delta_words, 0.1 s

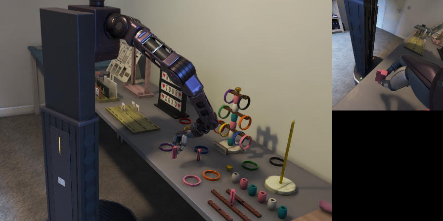R 87 673 1325, -31 91 -28, -66 1 75, 3, tips 13 27 104, 14 49 105, 6 37 56, -8 34 51, -18 33 46. Base. Camera 738, 2 35 94, 100 -6 0

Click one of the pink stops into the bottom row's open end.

R right 3 up 30 away 33 cw 7 tipleft 1 close 3t501509497i501492497m500500499r500500499l500500498 B500500500
